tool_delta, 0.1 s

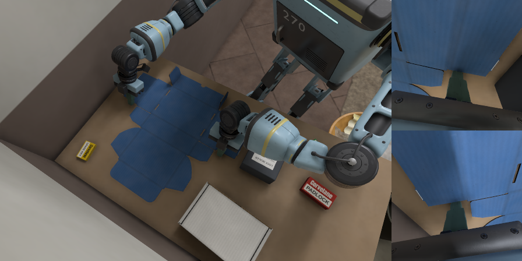R -308 803 481, -17 95 -26, 85 1 -53, 0. L 54 803 252, -17 95 -27, 85 0 -52, 0. Base. Camera 818, -4 92 39, 100 5 0

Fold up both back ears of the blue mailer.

R522496497499508500500 L526495496499509501501
